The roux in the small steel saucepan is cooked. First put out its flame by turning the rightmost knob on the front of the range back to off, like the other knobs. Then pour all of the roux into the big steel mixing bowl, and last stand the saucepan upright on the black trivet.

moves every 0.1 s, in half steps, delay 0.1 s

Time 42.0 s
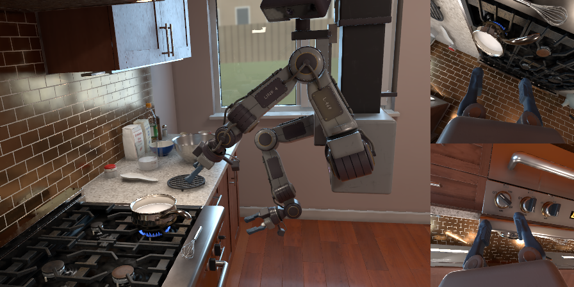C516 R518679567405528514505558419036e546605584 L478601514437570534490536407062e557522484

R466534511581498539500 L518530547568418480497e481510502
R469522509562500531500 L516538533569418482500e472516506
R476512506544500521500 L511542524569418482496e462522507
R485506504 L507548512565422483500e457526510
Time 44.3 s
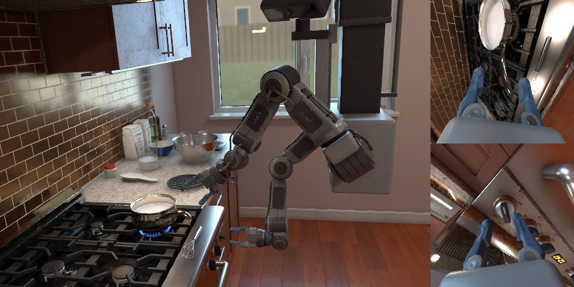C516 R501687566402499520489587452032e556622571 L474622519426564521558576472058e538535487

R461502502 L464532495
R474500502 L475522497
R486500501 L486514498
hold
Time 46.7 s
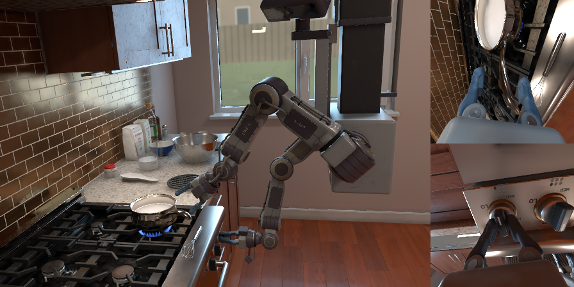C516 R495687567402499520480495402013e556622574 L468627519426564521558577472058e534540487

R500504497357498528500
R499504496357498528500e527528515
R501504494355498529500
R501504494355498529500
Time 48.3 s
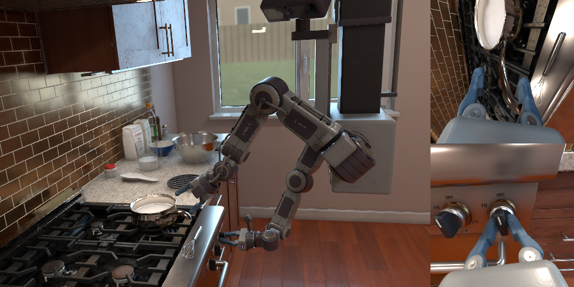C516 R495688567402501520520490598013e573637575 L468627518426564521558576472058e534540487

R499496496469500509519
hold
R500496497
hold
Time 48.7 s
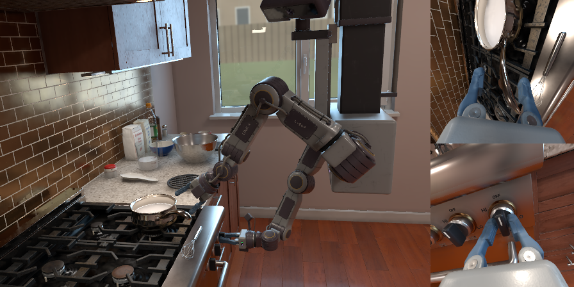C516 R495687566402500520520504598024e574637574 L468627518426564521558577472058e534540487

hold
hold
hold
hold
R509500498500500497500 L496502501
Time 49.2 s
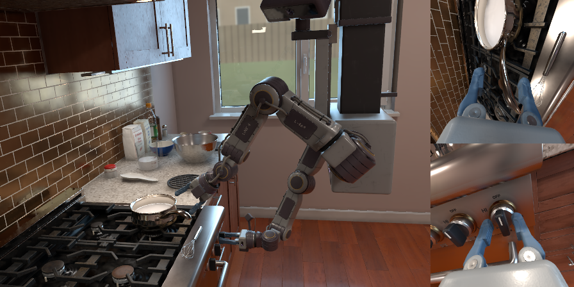C516 R495687566402499520520504598032e574637574 L468627518426564521558576472058e534540487

R520502497499500493500 L491506502500500500494
R542502495499500488500 L485514504
R558502496498500481500 L479520506501500502490
R564500498498500478500 L476522506
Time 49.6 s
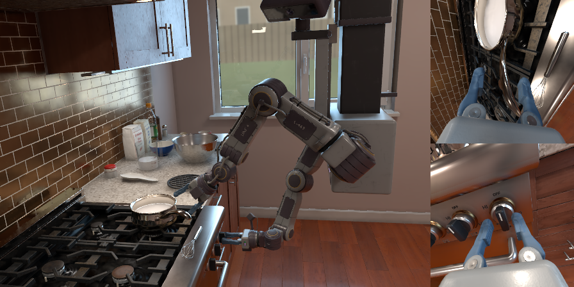C516 R501688565402507520520504598032e572636579 L465629519426564521558577472048e532542488

R561500501498500478500 L476520506
R556500494496498478500e474478528 L476518506498500501500
R556502494496498478500e441456503 L476518506498500501495
R562502505496500472500e414430481 L475522507
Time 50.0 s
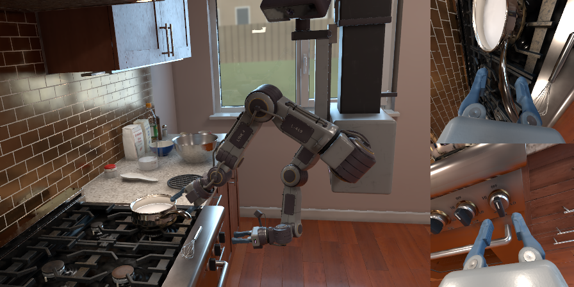C516 R509688564403517518519504598032e568632584 L462632520425563521557577472044e530546489

R569500520499500466500e405416472 L471526508
R571496536501502459500e418414485 L469526509
R572494543501502456500e438422508 L469526509
R565494541500502457500e457436533 L475522507
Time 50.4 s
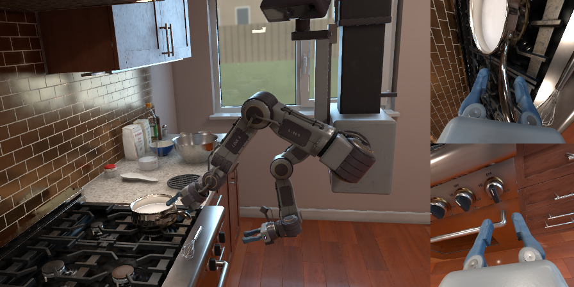C516 R521687568410539517519501598032e555620581 L457636521425563521557577471043e527551490

R555496535499502463500e474448551 L478518504
R541496527498502471500e486460554 L485512504
R529498518497500480500e493472546 L490510503
R517498509497500487500
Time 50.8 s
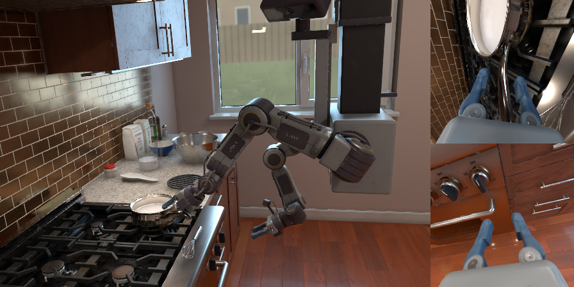C516 R527687572416552517520499598032e551613588 L455638522425563521557577471043e526554490

L496502501
hold
R500500500 L498500501500500500460
L500500500500500500460
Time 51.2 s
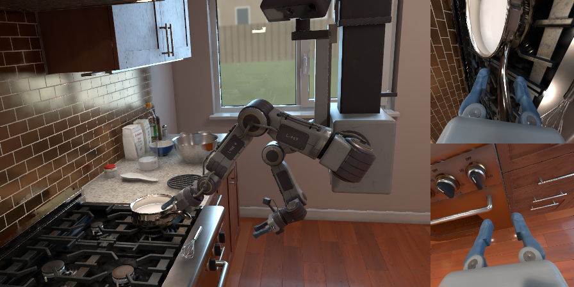C516 R529687572418554517520499598032e551612591 L454639522425563521557577471040e526555490

L500500500500500500460
L500500500500500500463
hold
hold
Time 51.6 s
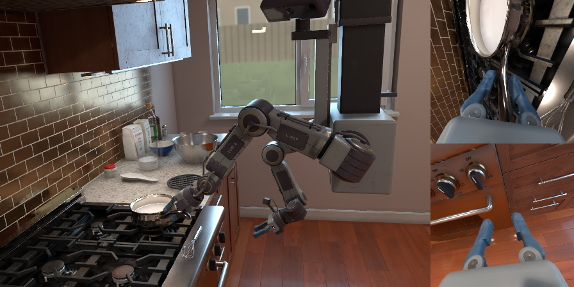C516 R528687572418554517520499598032e551612591 L454639522425563521557577472015e526555490

hold
hold
hold
hold
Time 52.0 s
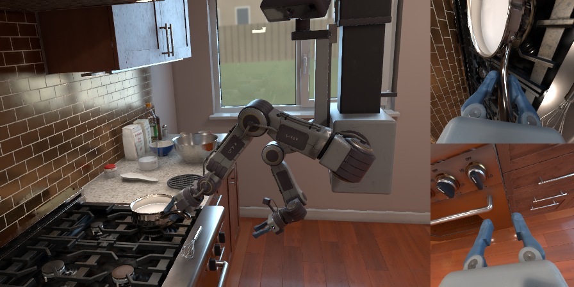C516 R528687572418554517520499598032e551612591 L454639522424562521556578472013e526555491

L502494499
L502482499
L502462499499500498500
L503442500
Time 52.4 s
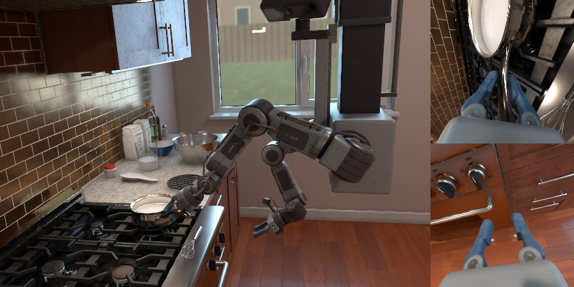C516 R528687572418554517520499598032e551612591 L454637522425563520557577471012e526553491

L501418502502498503500
L497396502506496511500
L492382503e541432491
L497372502508496517500e547434492
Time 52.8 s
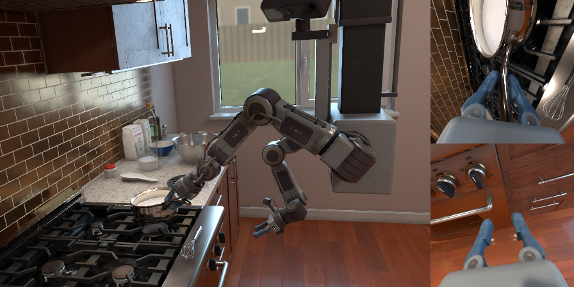C516 R529687572418554517519499598032e551612591 L455623521426565517558575468012e531545490

L501374504505496516500
L504374505506494518500
L505386506505496516500
L504398505506496518500
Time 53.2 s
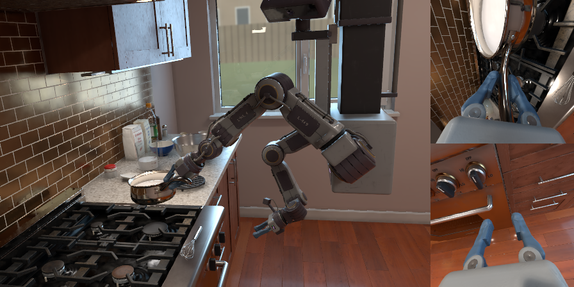C516 R529687572418554517519499598032e551612591 L457607522423562515556576468012e539535489

L502420506
L501440504507496515500
hold
hold
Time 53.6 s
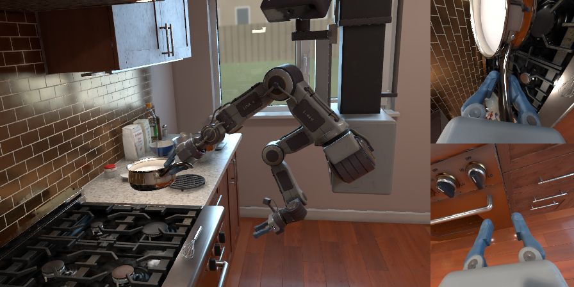C516 R529687572418554517520499598032e551612591 L457598522421559513553578468012e544531489

hold
hold
L496490501510500510500
L497490502511500511500
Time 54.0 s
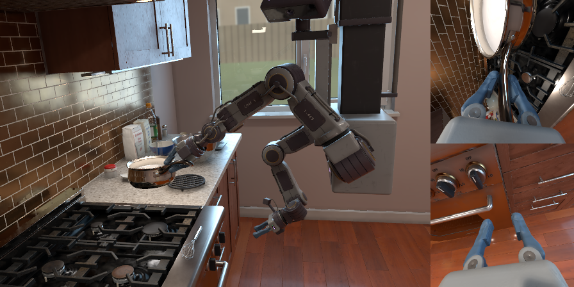C516 R529687572418554517520499598032e551612591 L457597522420558513553579469012e544531489

L498492501513500510500
L498492501
hold
L498494501509500508500
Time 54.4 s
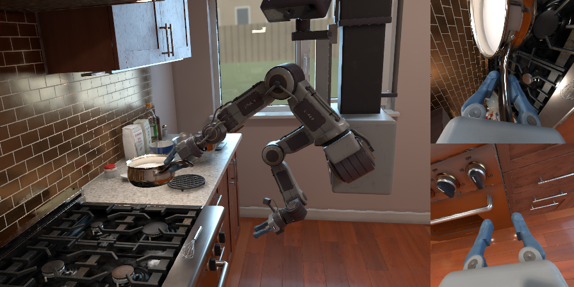C516 R529687572418554517520499598032e551612591 L457597522419557514552580470012e544531488

hold
hold
hold
L496492501509500508500
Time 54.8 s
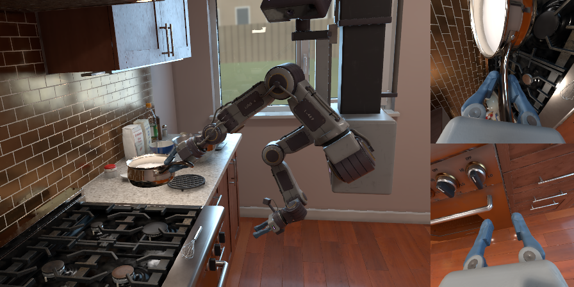C516 R529687572418554517520499598032e551612591 L457597522419557514551581470012e544531488

B502496498
B504489494
B507481489
B510474484
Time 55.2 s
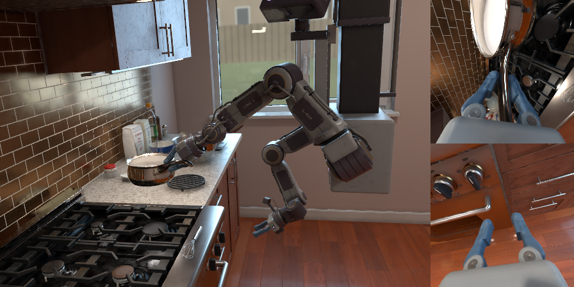C516 R529687577418554518521499598032e552612596 L457597528419556516550581470012e543531493

B513467479
L498492504 B515460475
B518453472
B520447469
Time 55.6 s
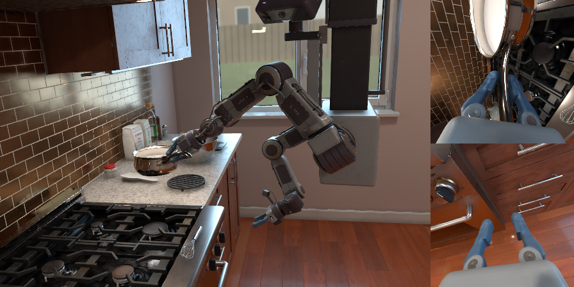C516 R532687603420554525529499596032e555612616 L456597561420556522548581466012e539531515

B521443465
B522439462
B523436461
B524433460
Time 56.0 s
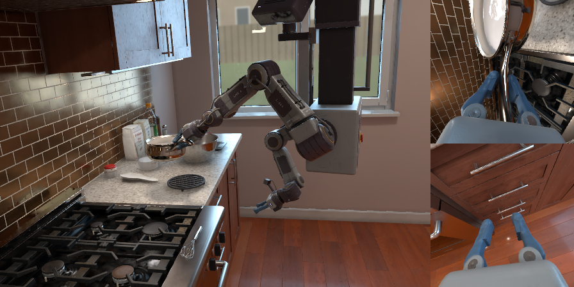C516 R537687634423554532538499592032e563612648 L458597599423556530544581461012e536531549

L498492501508500507500 B524432458
B524431458
B524431458
B524433459
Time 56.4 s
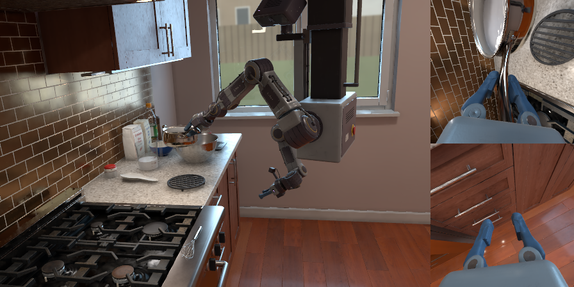C516 R549687672427554542549499587032e577612683 L466597647427556539539581456012e538531588

L498492501509500505500 B524435460
B523438462
B521442465
B519447467
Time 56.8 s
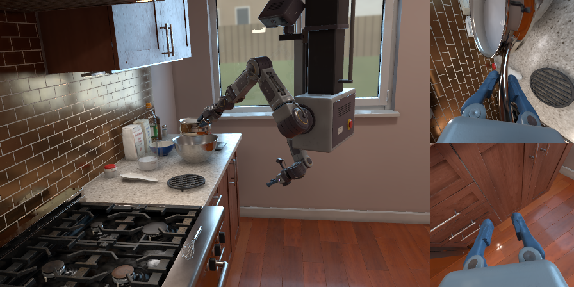C516 R564687706432554550559499581032e592612713 L478597690432556547533581452012e543531623

B517452471
B516458474
B513465478
L497494500511500504500 B511472483
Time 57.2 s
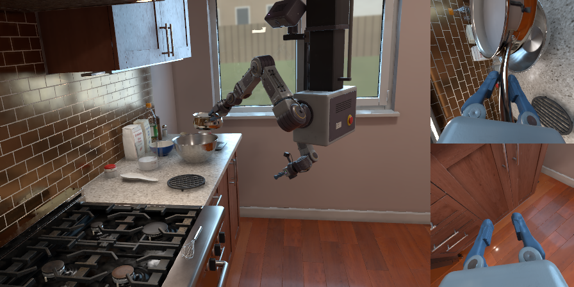C516 R577687727436554555565499576032e605612732 L490597719436556552529581449012e549531646

B508480488
B505487492
L497492500
hold
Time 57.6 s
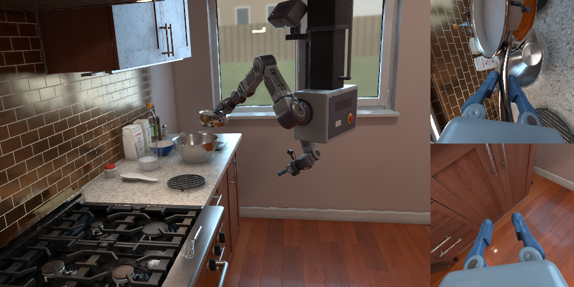C516 R582687734438554556567499574032e610612739 L495597728437555554527582449012e552531655

hold
hold
L499492506510500500500
hold
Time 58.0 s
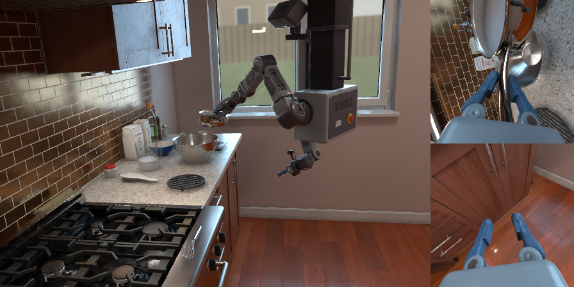C516 R581687734438554556567499574032e610612738 L494597727437555554527581449012e552531654

L498492501510500500500
hold
hold
hold
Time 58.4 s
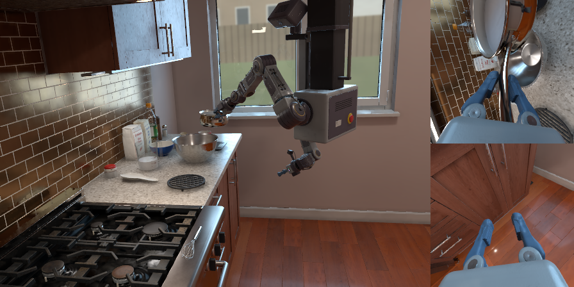C516 R581687734438554556567499574032e610612739 L494597727437556554528581449012e552531654

L500494500
hold
hold
hold
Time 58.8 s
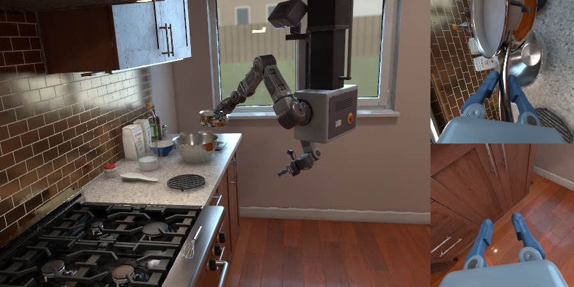C516 R581687734438554556567499574032e610612739 L495597727437556554528581449012e552531654

hold
hold
hold
hold
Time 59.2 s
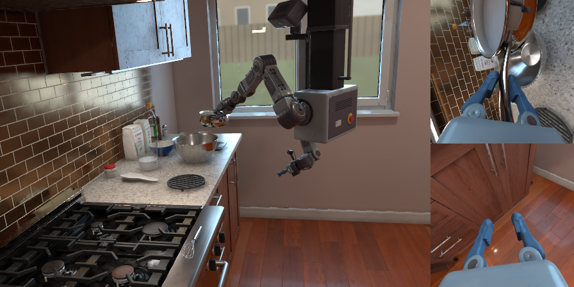C516 R581687734438554556567499574032e610612739 L495597727437556554528581449012e552531654

L498496501512500499500
L498500501515500496500
L498508501519498488500
L496516501524498482500
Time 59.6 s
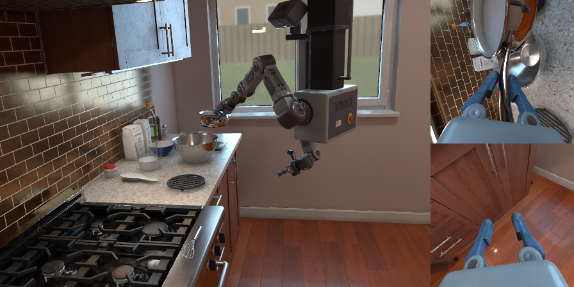C516 R581687734438554556567499574032e610612739 L494598727439557555531581451012e550531653

L497524500528496474500
L496528498530496470500
L495530496530494467500
L495528496530496464500
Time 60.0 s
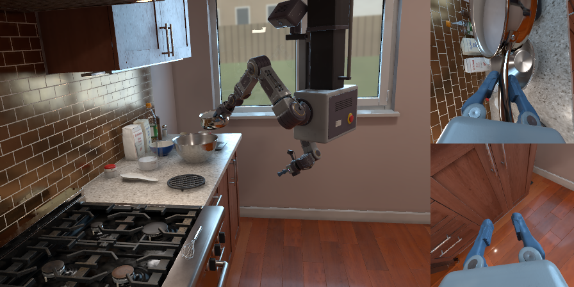C516 R581687734438554556567499574032e610612739 L494604727447560560544580459012e543533650

L492524496531496465500
L489518496531498465500
L488514494531498465500
L485510494531500465500
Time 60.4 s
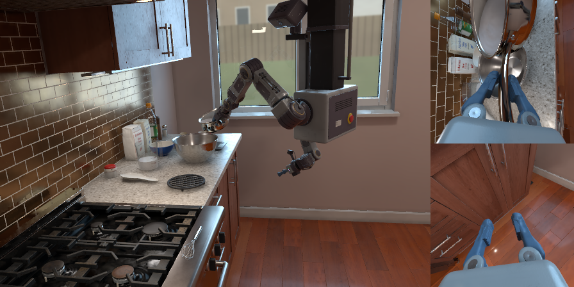C516 R581687734438554556567499575032e610612739 L493608726459563566560573468012e534536645

L485506494533498467500
L485504494532498470500
L488502494531498471500
L489504496529500472500
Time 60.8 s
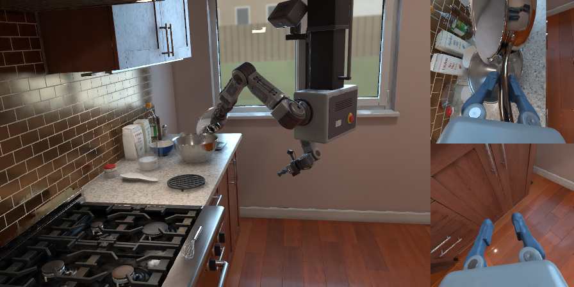C516 R581687734438554556567499574032e610612739 L491610724470560574573564477012e527540639

L489502496526500475500
L490502497524500479500
L492502496522500480500
L492502496522500480500
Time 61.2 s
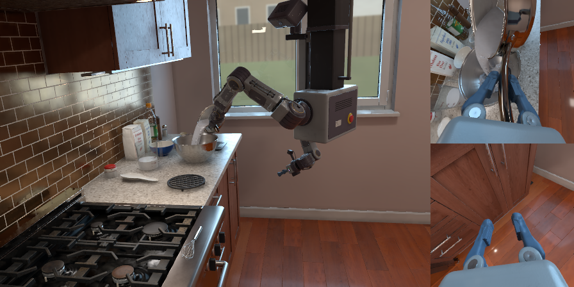C516 R581687734438554556567499574032e610612739 L490611724478557579581556483012e522544635

L492502496522500480500
L492504496520500480500
L490504497521498481500
L491504495520500480500
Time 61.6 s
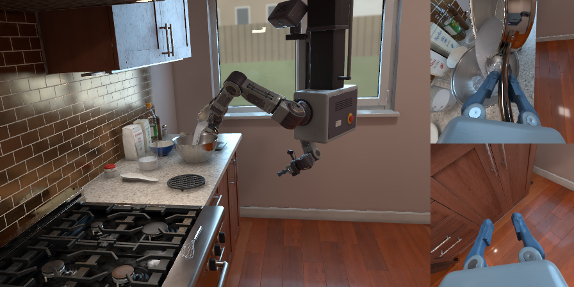C516 R581687734438554556567499574032e610612739 L489613723484553584587547487012e518548632

L491502495520500480500
L491502495520500480500
L489500496520500480500
L491502495520500480500
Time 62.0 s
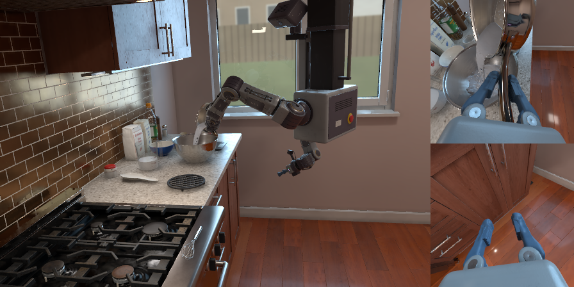C516 R581687734438554556567499574032e610612739 L487614722490548587592538490012e515553629

L489502493520500480500
L489502493520500480500
L488504494520500477500
L488502494519500475500
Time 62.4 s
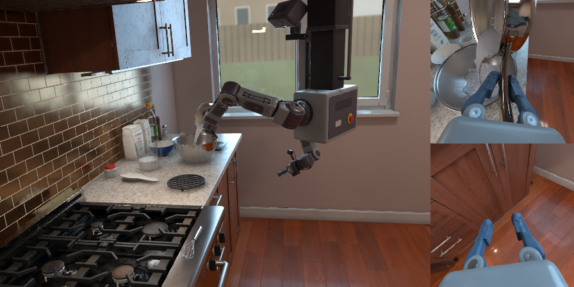C516 R581687734438554556567499574032e610612739 L486615721496540591596526492012e512558627

L487504493521500471500
L487504493524500472500
L487506493525500470500
L487506493525500468500
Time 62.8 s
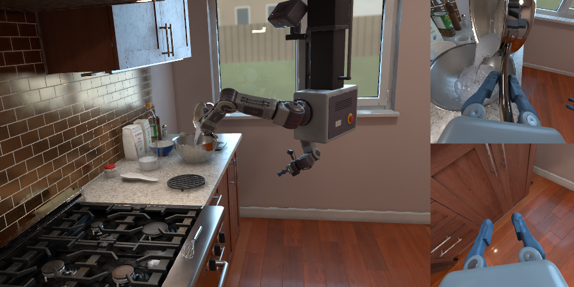C516 R581687734438554556567499574032e610612739 L484616720501532595599513494012e509565624

L485506491525500468500
L484504489526500465500
L484504489527500464500
L484504489529500462500
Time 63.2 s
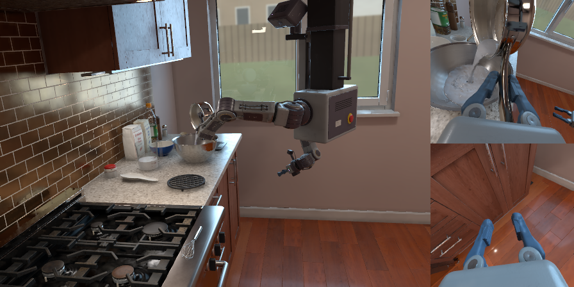C516 R581687734438554556567499574032e610612739 L482617719507520598600495494012e508575623

L485504491529502462500
L485504491529502462500
L485502491527502464500
L488502491524500469500
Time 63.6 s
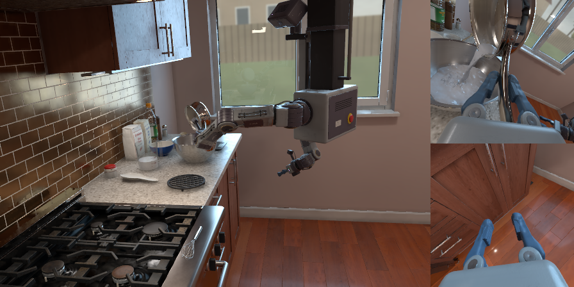C516 R581687734438554556567499574032e610612739 L480617718510505599596475491012e508586623

L491502495520500477500
L495502496513500485500
L496500498
hold
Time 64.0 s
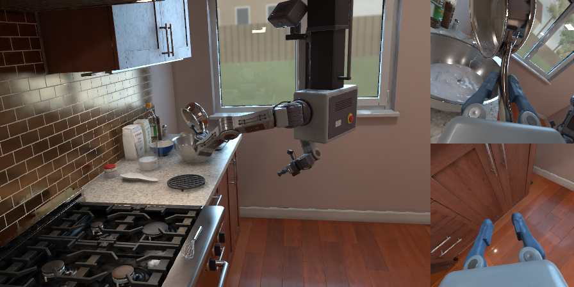C516 R581687734438554556567499574032e610612739 L478618717510496599593465490012e509592624

hold
L500498500503500500500
hold
hold
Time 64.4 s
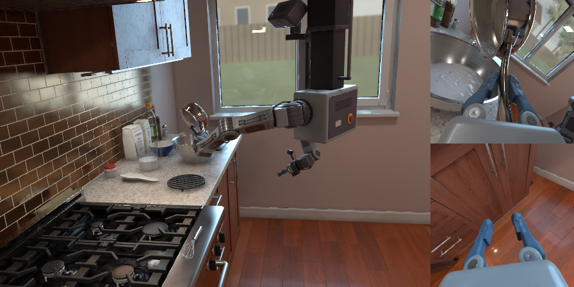C516 R581687734438554556567499574032e610612739 L478618717510497599593464490012e509593624

L500496500
hold
hold
L500496500501500502500
